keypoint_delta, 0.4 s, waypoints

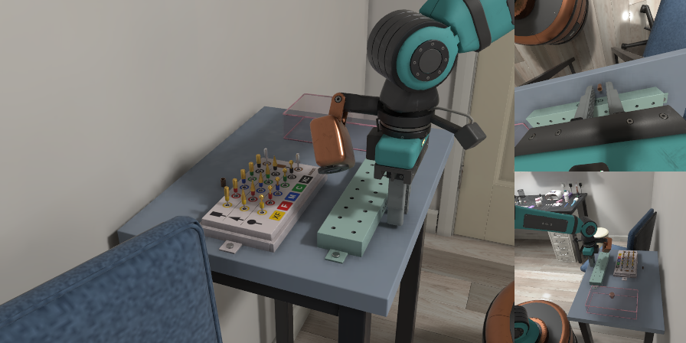R 175 425 670, 0 100 0, -43 0 -90, 22. Camera 442, -2 47 88, 100 5 0

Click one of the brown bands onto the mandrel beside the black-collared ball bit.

R500500500494501486507501514
